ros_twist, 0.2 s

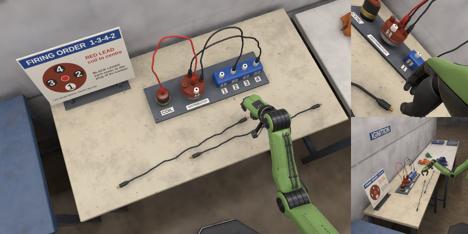R 663 -145 109, 3 -14 -99, 97 25 -1, 24, tips 15 28 124, 24 66 125, 7 66 126, -10 40 66. Base. Camera 351 236 1242, 31 -8 -95, -25 -97 0

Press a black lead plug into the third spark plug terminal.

twist: {linear: {x: 0.001, y: 0.003, z: -0.008}, angular: {x: 0.00, y: 0.00, z: 0.00}}
gripper: {position: 0.023}
thumb: {thumb_x: 0.000, thumb_y: 0.000, thumb_z: 0.000}
index: {index_x: 0.000, index_y: 0.000, index_z: 0.000}
middle: {middle_x: 0.000, middle_y: 0.000, middle_z: 0.000}
ring: {ring_x: 0.000, ring_y: 0.000, ring_z: 0.000}
cmd_vel: {linear: {x: 0.000, y: 0.000}, angular: {z: 0.00}}
